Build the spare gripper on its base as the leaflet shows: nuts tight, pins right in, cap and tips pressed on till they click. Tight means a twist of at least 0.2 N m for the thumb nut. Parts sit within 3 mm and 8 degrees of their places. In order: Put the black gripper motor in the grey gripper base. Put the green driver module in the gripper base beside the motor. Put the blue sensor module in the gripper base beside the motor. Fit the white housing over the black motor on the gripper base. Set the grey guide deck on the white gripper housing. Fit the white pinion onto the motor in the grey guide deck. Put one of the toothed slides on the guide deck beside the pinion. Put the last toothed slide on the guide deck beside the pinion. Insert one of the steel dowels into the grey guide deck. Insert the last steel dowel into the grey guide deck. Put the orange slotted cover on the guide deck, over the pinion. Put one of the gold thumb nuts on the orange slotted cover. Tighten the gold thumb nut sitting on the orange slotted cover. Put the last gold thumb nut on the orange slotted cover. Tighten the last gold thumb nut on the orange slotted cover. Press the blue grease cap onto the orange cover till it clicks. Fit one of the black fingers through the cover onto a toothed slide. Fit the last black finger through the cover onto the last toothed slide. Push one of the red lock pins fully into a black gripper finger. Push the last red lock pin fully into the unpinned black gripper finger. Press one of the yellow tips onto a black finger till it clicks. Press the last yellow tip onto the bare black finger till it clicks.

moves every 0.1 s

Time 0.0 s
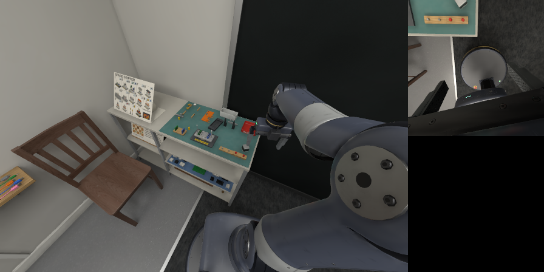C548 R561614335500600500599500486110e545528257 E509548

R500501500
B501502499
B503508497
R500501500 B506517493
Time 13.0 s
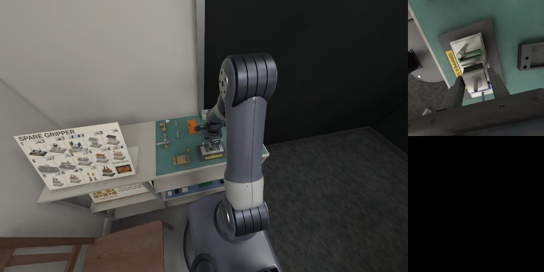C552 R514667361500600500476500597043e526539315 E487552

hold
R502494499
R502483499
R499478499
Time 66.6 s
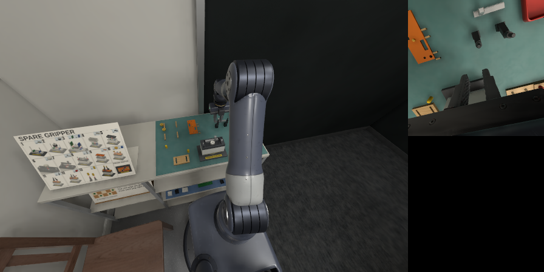C552 R523652399500600500598500522025e532548328 E487552

R511518554501501500500
R510520549501501500500
R508525540
R506528529
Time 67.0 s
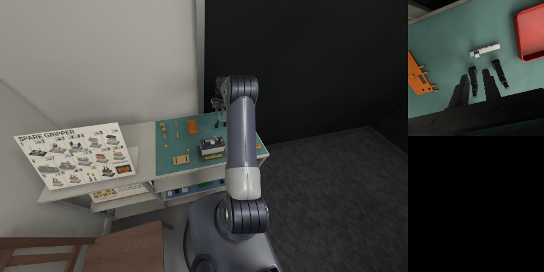C552 R526660420500600500598500521025e533566344 E487552

R504524516
R503518507
R502511502
R501506500
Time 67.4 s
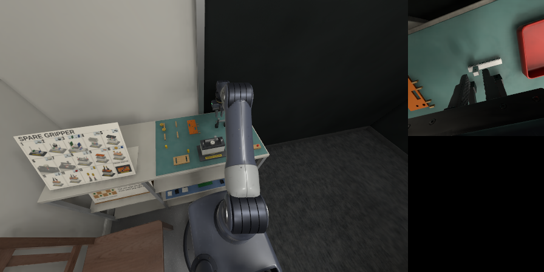C552 R527668425500600500598500521025e533574349 E487552

hold
hold
hold
R501506500500501500500
R501512500
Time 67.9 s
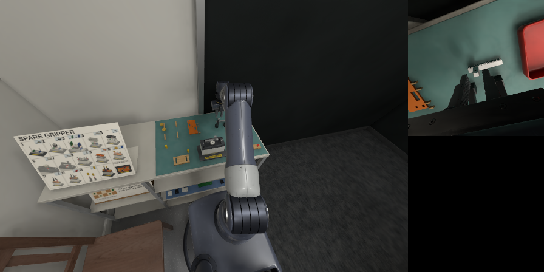C552 R527670425500600501598499520025e533575349 E487552

R501515500
R501513500
R501509500
R501506499
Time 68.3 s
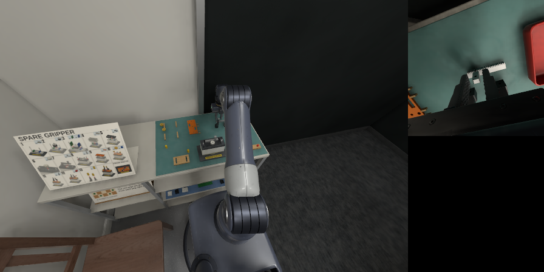C552 R527675425500600501598499520025e533578350 E487552

hold
hold
hold
R501500500500500501474
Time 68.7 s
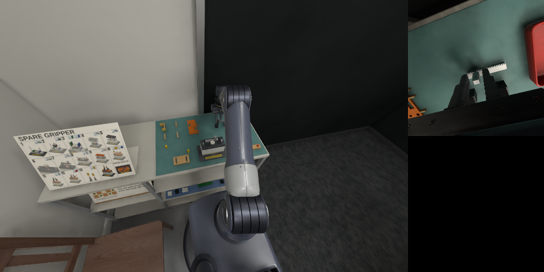C552 R527676425500600501598500520025e533578350 E487552

hold
R501501500500500500500
hold
hold
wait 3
